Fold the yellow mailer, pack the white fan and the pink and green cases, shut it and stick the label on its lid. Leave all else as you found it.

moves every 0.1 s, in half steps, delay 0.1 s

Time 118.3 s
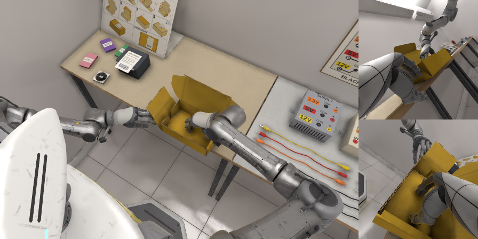C561 R512731362500600501416500554055t513515634i526587635m507587635r489543571e576660276 L461730375575566504434575497044t514480634i526421635m507418635r489456571e334671359

L522474511499530523500
L524474511502530521500i500497500
L526478512504530522500
L527482514505530525500
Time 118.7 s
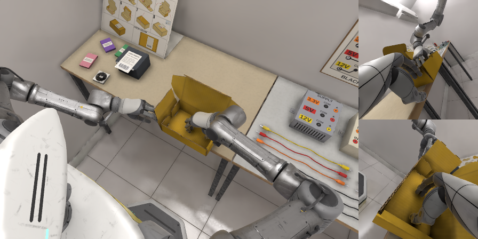C561 R512731362500600501416499554055t513515634i526587635m507587635r489543571e576660276 L465725376563577490424564513044t514480634i526420635m507418635r489456571e343655377

L529484515505528525500
L526474516506528523500
Ri499500500 L519462520507524519500i500501500
L519450520507522517500
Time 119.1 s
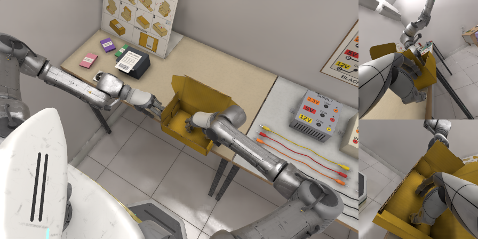C561 R512731362500600501416499554055t513515634i526586636m507587635r489543571e576660276 L470722379547586482420551531043t514480634i526418635m507422635r489456571e359638391

L520450518506520516500m500496501
L525450514504518514500m500496501e566416524
Rt500503501 L529452507503512509500m500496500e558432515
Rm500500501 L537466495504508507500m500496500e551460511
